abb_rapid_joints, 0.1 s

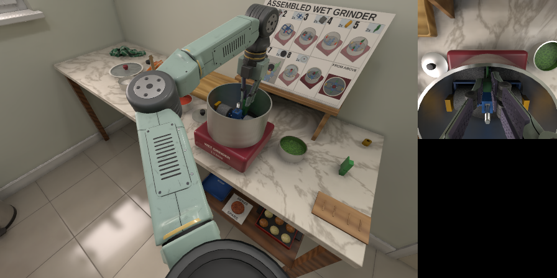R joints -40 104 81 74 79 103 -12, 814 20 967, -1 0 -100, -41 -91 0, 14. Torso joints 618. Base. Camera 234 19 1348, 67 17 -73, 24 -97 0
MoveAbsJ [-40.5,103.9,80.7,74.5,78.7,102.9,-12.1], vmax, fine, tool0;
g_MoveTo 14.0;
Set_torso [617.9];
Set_base [0.0,0.0,0.0];

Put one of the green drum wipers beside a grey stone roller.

g_MoveTo 32.2;
Set_base [0.0,-0.2,0.0];
